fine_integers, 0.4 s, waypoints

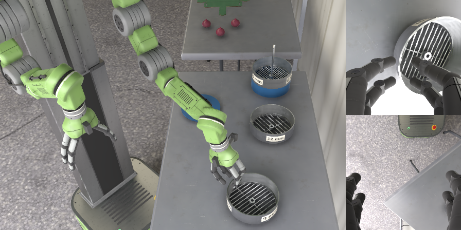R 342 -184 319, 0 0 -100, 0 100 0, 126, tips 18 -74 147, 18 74 147, -18 74 147, -18 -74 147. L 599 147 78, 28 5 -96, 95 17 28, 23, tips 19 19 147, 18 -20 147, -18 -20 146, -18 19 147. Base. Camera 1097 -440 1132, -57 44 -69, 68 73 -10
34201,-18439,31901,-1,-31404,-3,12610,1842,-7384,14667,1842,7366,14673,-1842,7366,14673,-1842,-7366,14673,59942,14749,7766,18907,22536,3190,2275,1874,1911,14695,1842,-1964,14699,-1842,-1963,14643,-1842,1902,14681,0,0,0

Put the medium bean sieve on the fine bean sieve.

34246,-18386,31889,-1,-31410,-2,12610,1842,-7381,14669,1842,7362,14675,-1842,7362,14675,-1842,-7362,14675,59807,14921,3474,18903,22554,3186,317,1875,845,14692,1842,-931,14701,-1842,-1058,14704,-1842,924,14682,-31,24,2
